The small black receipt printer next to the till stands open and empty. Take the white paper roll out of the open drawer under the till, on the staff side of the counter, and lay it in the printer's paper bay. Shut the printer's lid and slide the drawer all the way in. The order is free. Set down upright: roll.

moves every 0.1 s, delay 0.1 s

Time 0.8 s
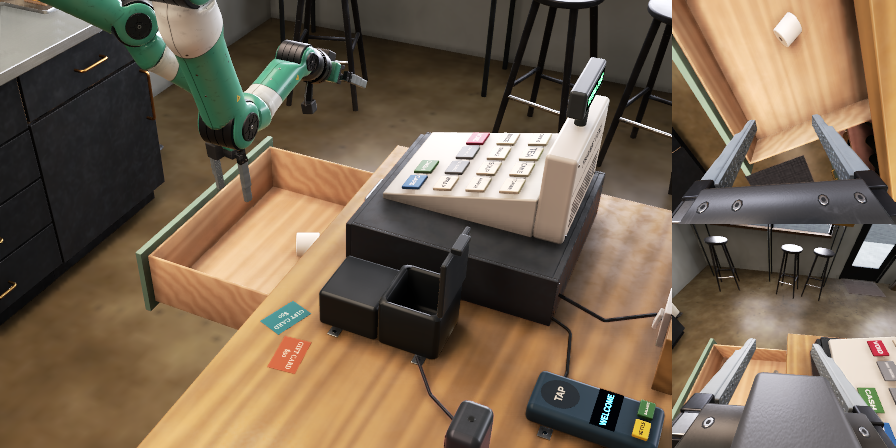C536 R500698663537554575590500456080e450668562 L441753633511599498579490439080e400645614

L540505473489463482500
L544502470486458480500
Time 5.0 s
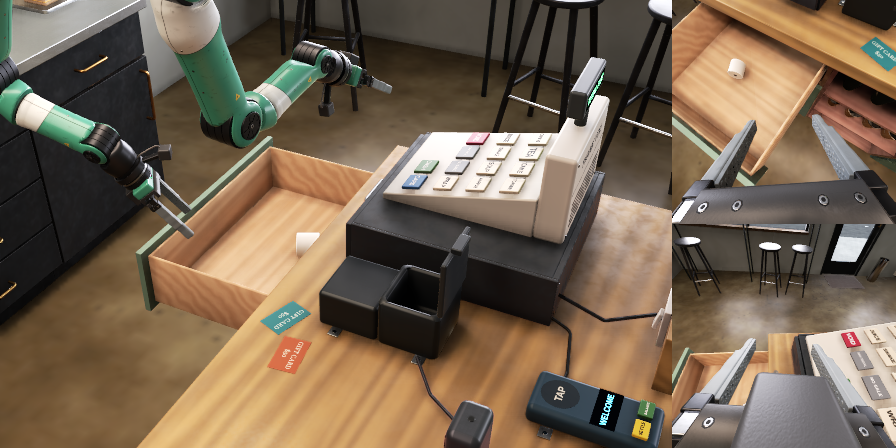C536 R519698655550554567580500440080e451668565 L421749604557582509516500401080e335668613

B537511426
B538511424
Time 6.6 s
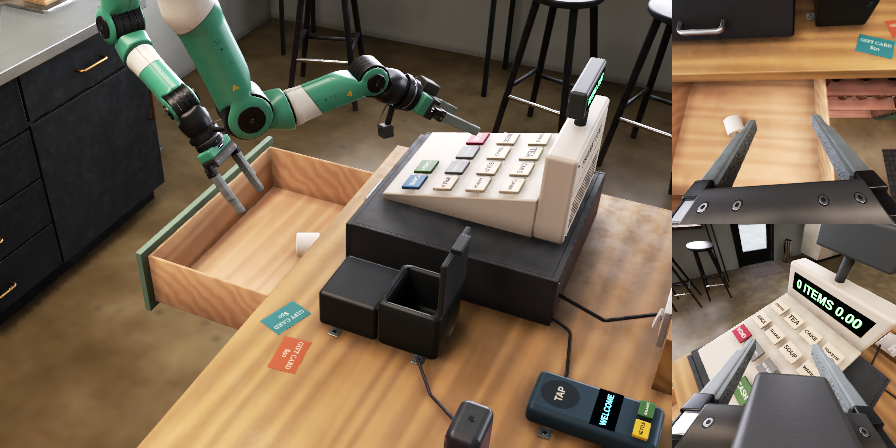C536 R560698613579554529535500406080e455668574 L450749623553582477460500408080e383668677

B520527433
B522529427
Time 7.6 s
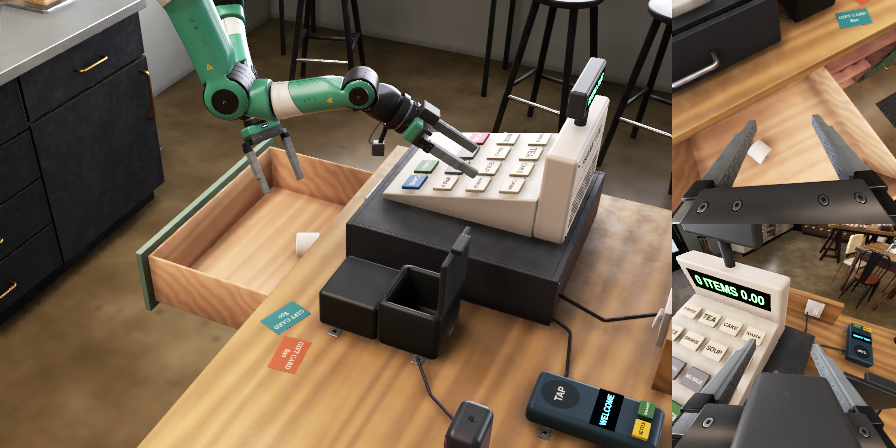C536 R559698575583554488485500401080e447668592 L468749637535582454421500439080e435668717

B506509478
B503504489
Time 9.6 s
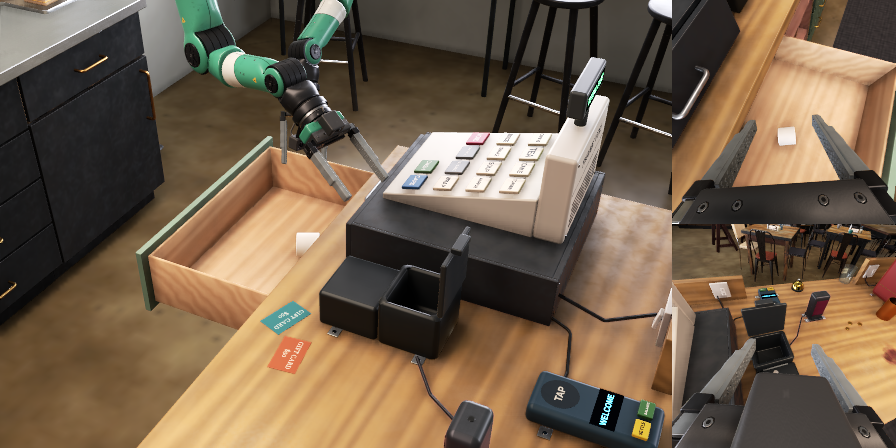C536 R508698555557554438426500433080e432668638 L476749660498582443400500503080e501668743

hold
hold
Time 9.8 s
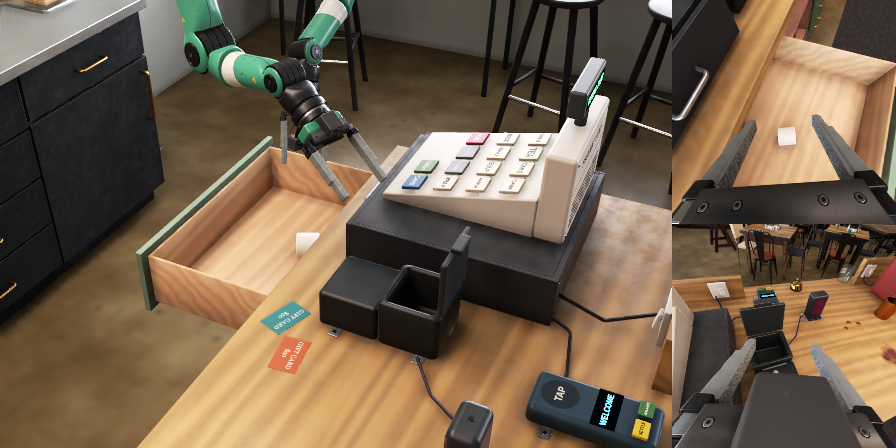C536 R508698554557554438426500433080e432668638 L476749660498582442400500503080e501668743

hold
hold
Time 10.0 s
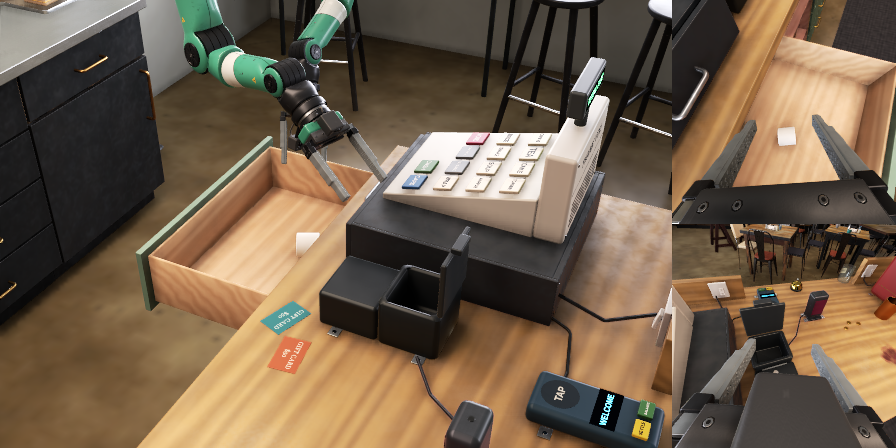C536 R509698554557554438426500433080e432668637 L476749660499582443400500503080e501668743

R500504503
R500512511501498501500
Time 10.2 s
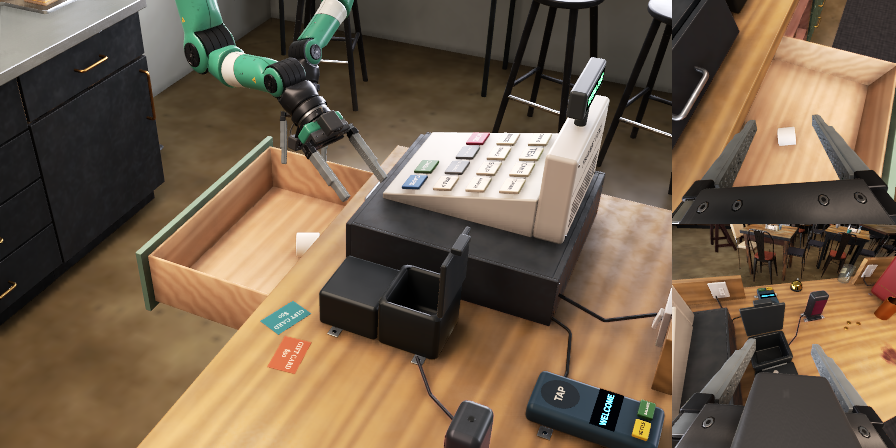C536 R509698554557554438426500433080e432668638 L476749660499582443400500503080e501668743

R499526524502497502500
R497540538503495503500
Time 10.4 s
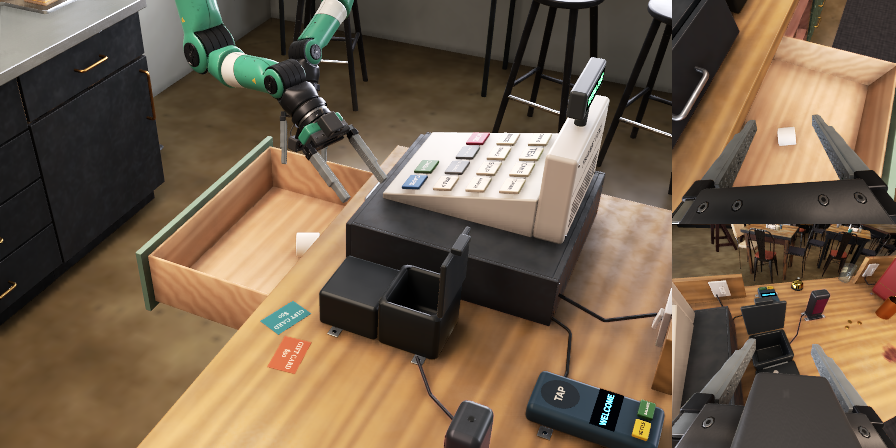C536 R509701557557555439427500432080e431669639 L476749660498582443400500503080e501668743

R492555553504493504500
R486566568504490504500
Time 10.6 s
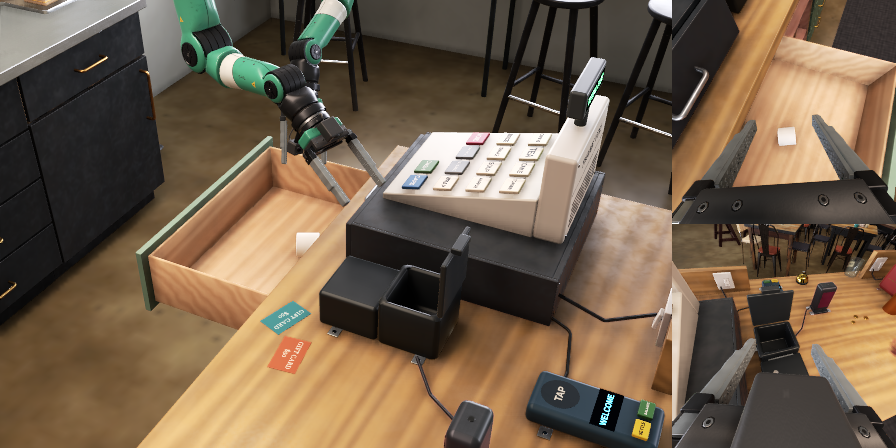C536 R508708564558557442429500429080e429670643 L476749660498582443400500503080e501668743

R476576582505489505500
R464582594506487507500
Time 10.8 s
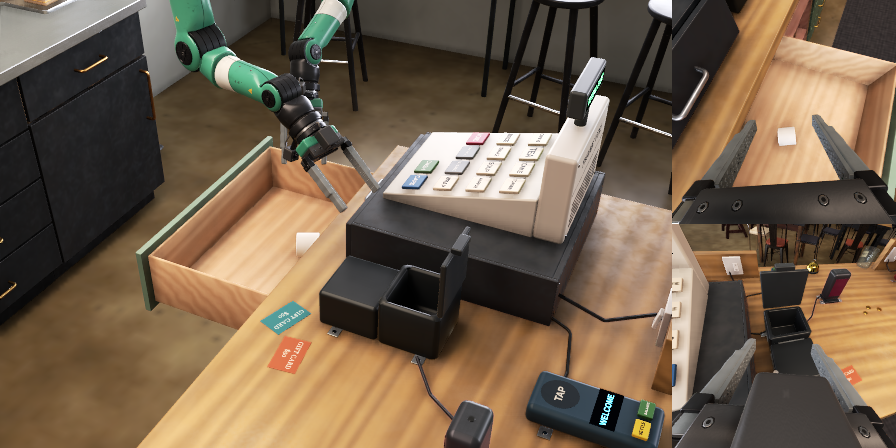C536 R505720576560560447433500425080e423671649 L476749660498582443400500503080e501668743

R449585604506486508500
R432583611506485509500
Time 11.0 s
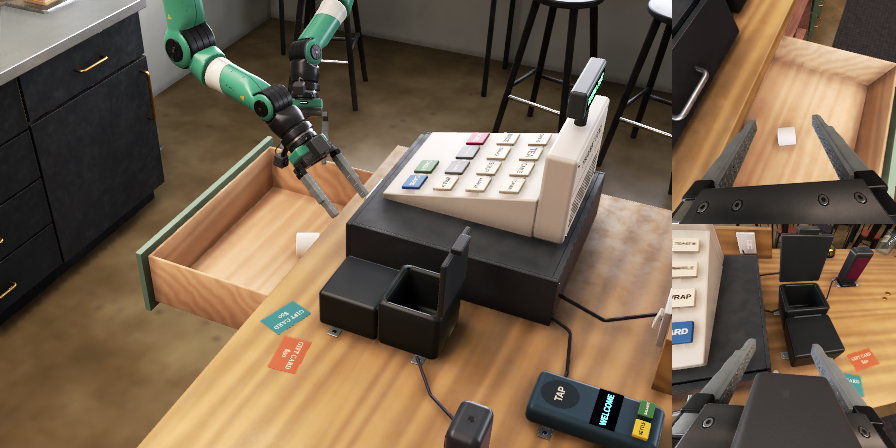C536 R499733592561564453439500421080e416672656 L476749660498582443400500503080e501668743

R414577614507484509500
R397568612507483510500
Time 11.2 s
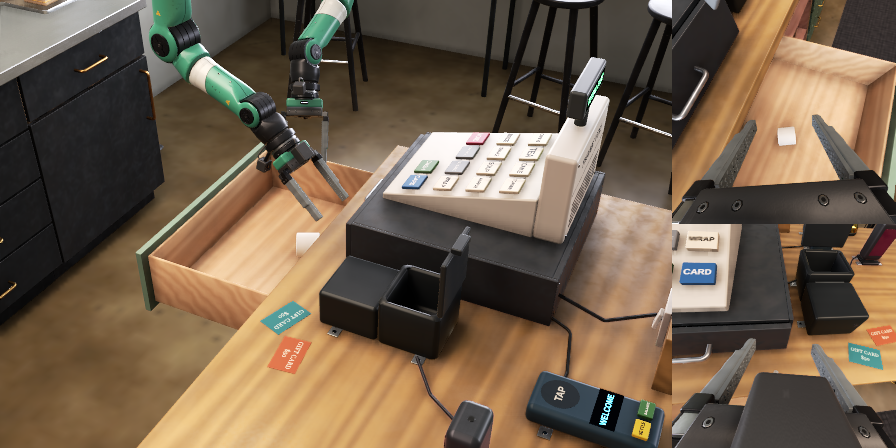C536 R487746610561568460446500416080e406671662 L476749660498582443400500503080e501668743

R382556606506483510500
R370542596505483511500
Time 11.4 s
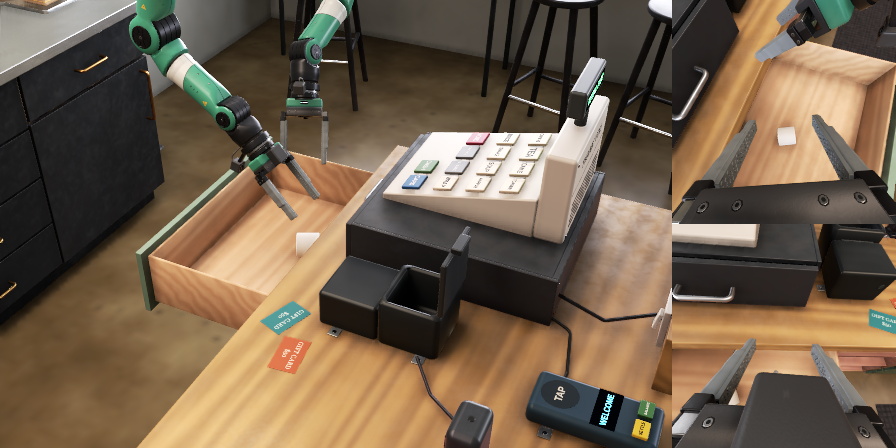C536 R470756627560573468454500411080e394667667 L476749660498582443400500503080e501668743

R363528584505483511500
R360514570504484511500
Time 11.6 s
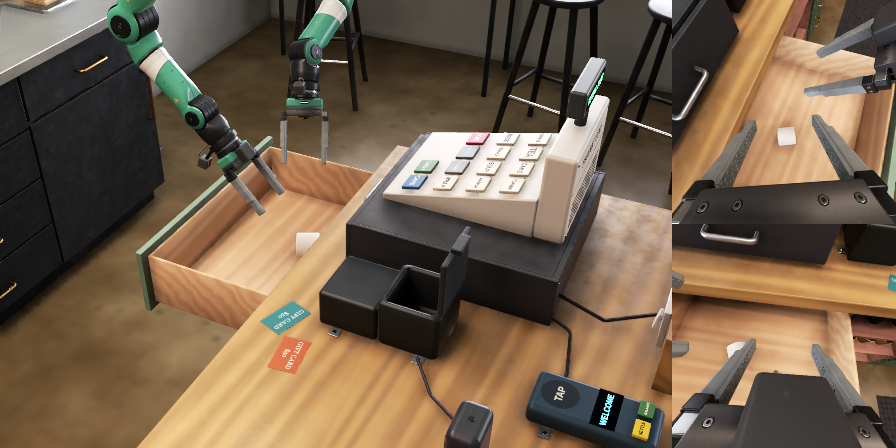C536 R449762642559577476462500408080e382662669 L476749660498582443400500503080e501668743

R363501554504484510500
R371490540503486509500
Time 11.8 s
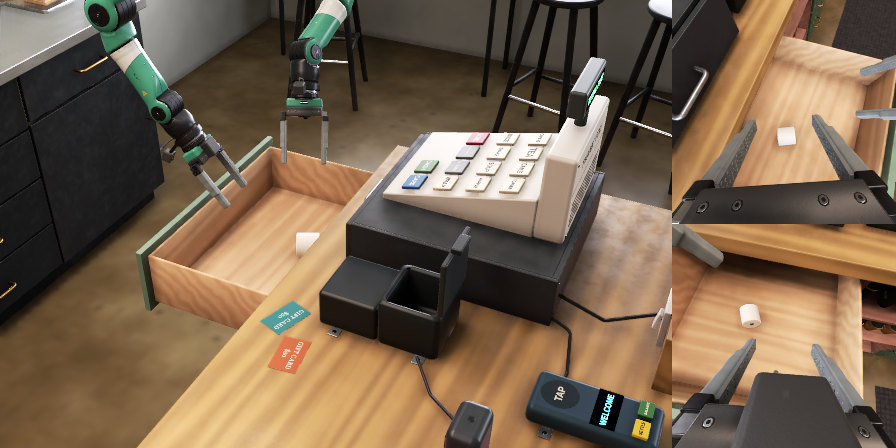C536 R427763652556581482470500405080e372656669 L476749660498582443400500503080e501668743

R383483526503487508500
R398479516502489508500
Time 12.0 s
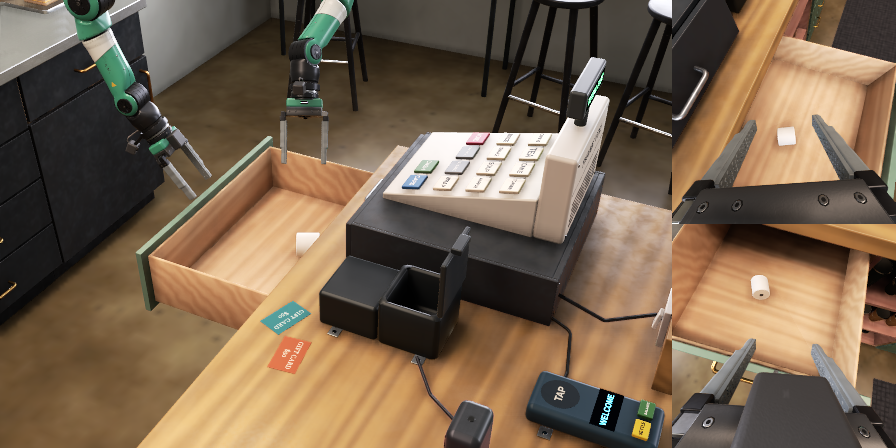C536 R407761657553584487477500403080e364649667 L476749660498582443400500503080e501668743

R416478509501491507500
R436480504501493505500
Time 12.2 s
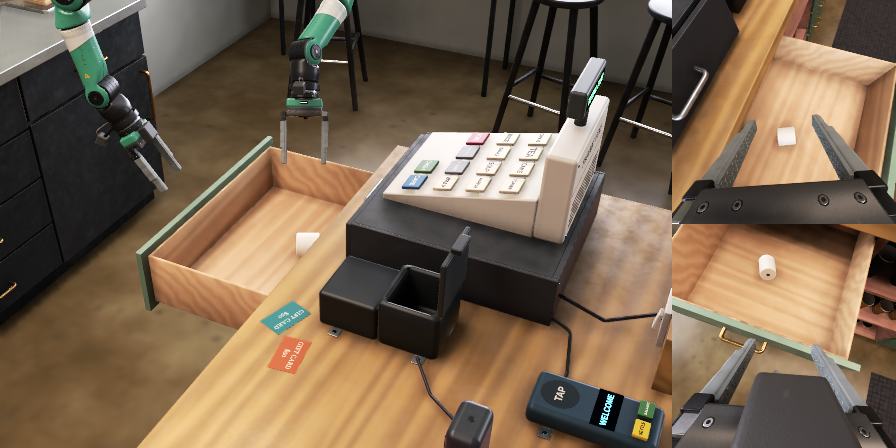C536 R392757659550586491483500402080e358643665 L476749660498582443400500503080e501668743

R456485502
R474491501500497502500
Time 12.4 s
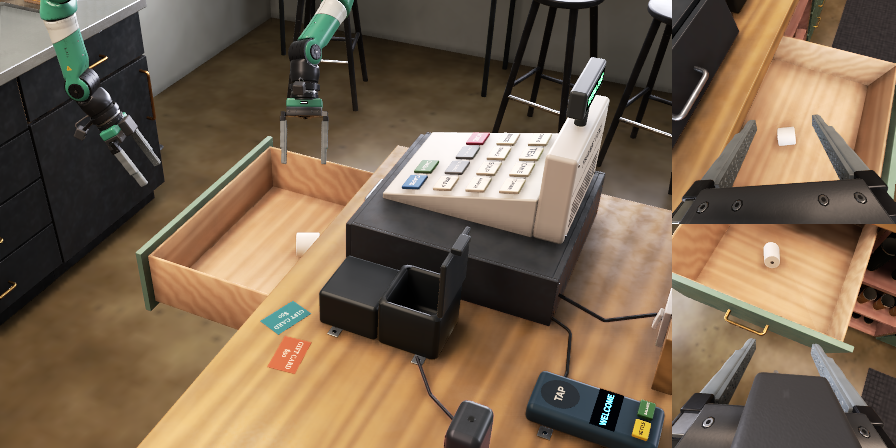C536 R384754659549587493486500401080e355640663 L476749660498582443400500503080e501668743

hold
hold
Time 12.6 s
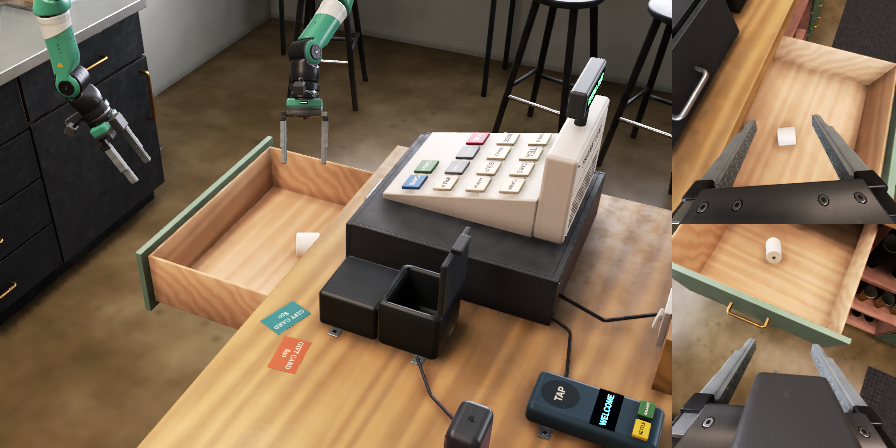C536 R381753660548587494487500401080e354638663 L476749660498582443400500503080e501668743

R499500500500500500500
hold
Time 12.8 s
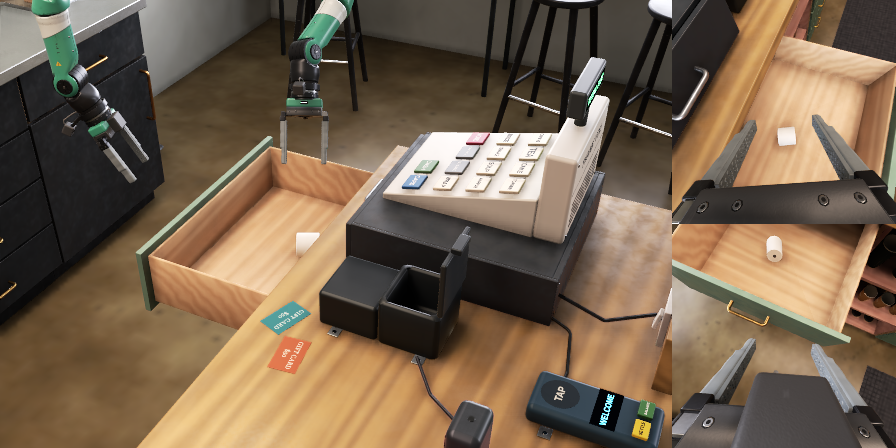C536 R381753660548587494487500401080e354638663 L476749660498582443400500503080e501668743

hold
hold
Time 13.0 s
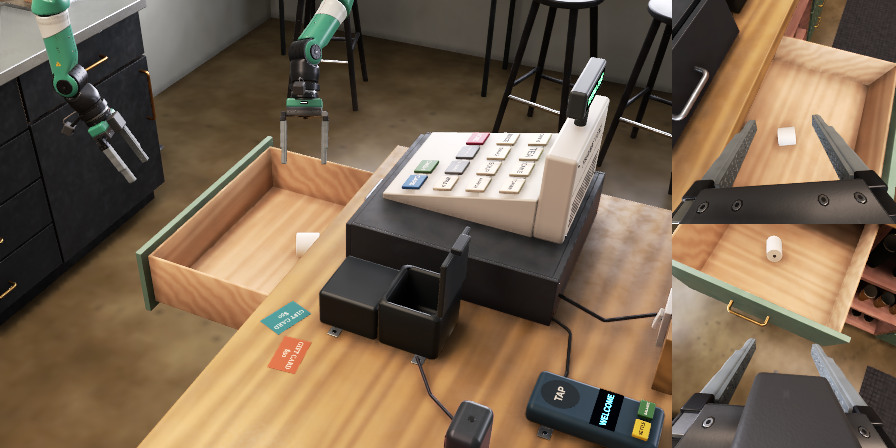C536 R381753660548587494487500401080e354638663 L476749660498582443400500503080e501668743

R500502500 L500502500
R500506500e500506500 L500506500e500506500
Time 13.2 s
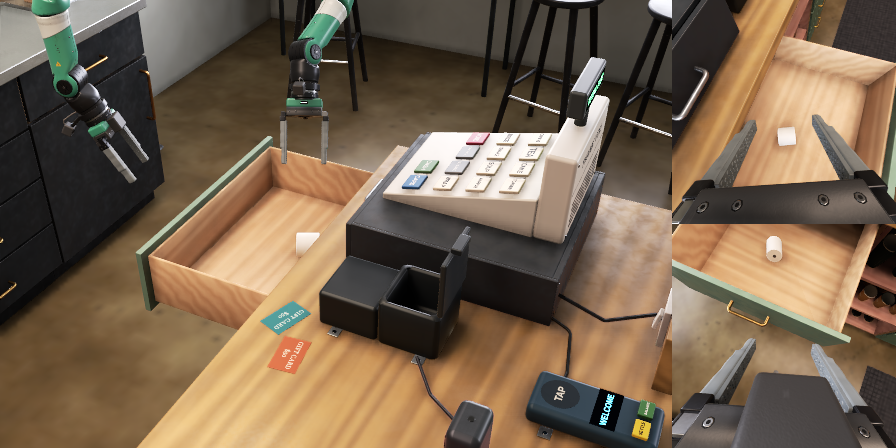C536 R381753660548587494487500401080e354639663 L476749660498582443400500503080e501668743

R500513500e500513500 L500513500e500513500
R500520500e499520500 L500520500e500521500
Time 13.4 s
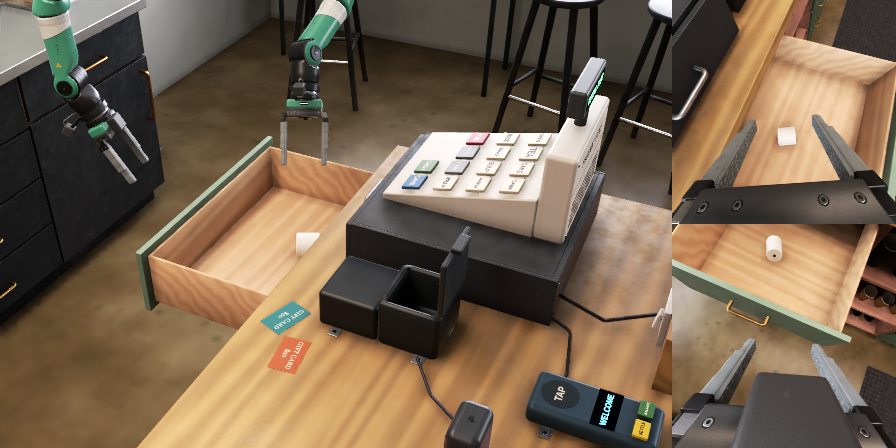C536 R381755660548587494487500401080e354640663 L476751660499582443400500503080e501670742

R500527500e501527500 L500527500e500526499
R500532500e503533500 L500532500e499529498
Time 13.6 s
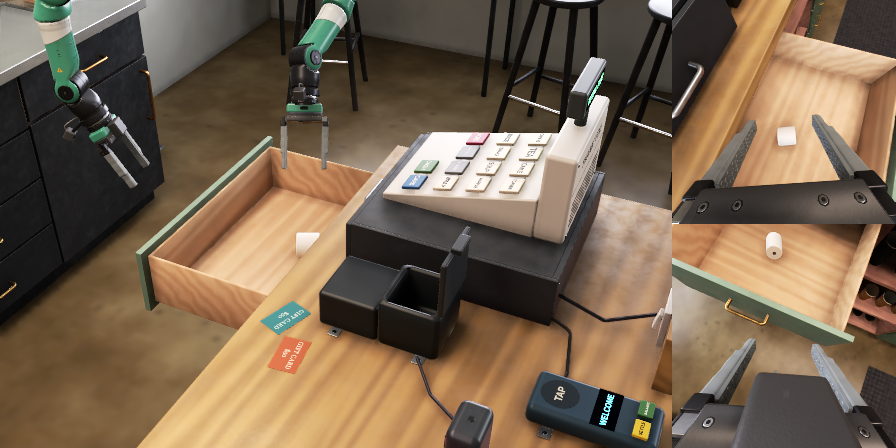C536 R381759660548587494487500401080e355644663 L476755660499582443400500503080e501673742

R500534500e504534499 L500533500e499529498
R500532500e503532500 L500532500e499529499
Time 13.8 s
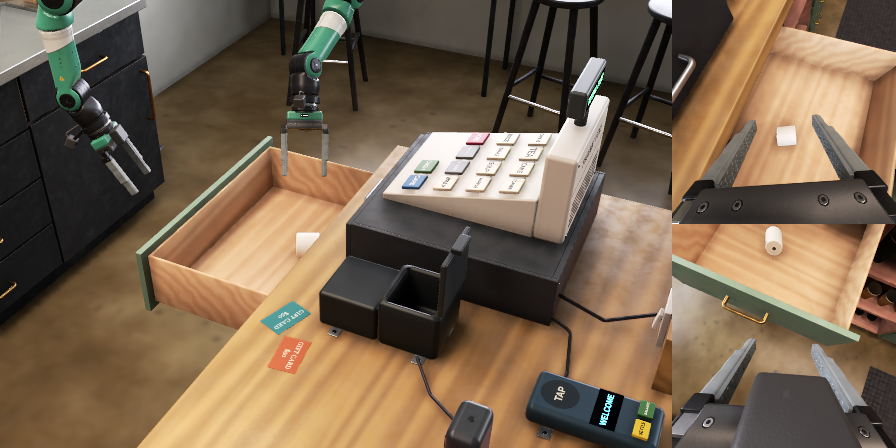C536 R381764660548587494487500401080e355650663 L476760660498582442400500503080e501678742

R500530500e501530500 L500530500e500528499
R501528500e499527500 L500528500e500528500
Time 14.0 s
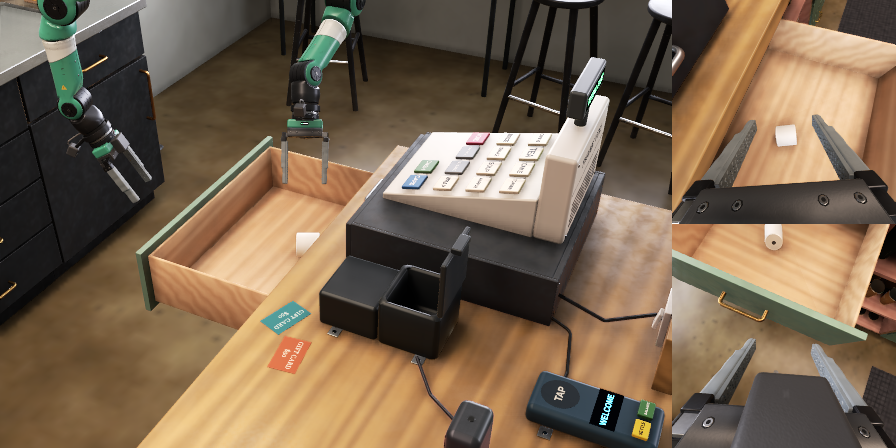C536 R381769660548587494487500401080e356655663 L476765660498582442400500503080e501683742

R500528500e499527500 L500528500e500528501
R500528500e499528500 L500528500e500529501
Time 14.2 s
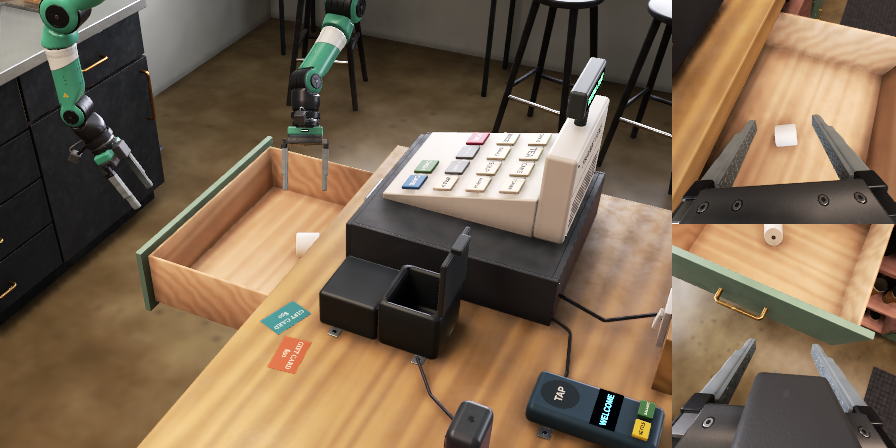C536 R381774660548587494487500401080e356659663 L476770660498582442400500503080e501687742

R500528500e499528500 L500528500e500529501
R500530500e500530500 L500530500e500529500
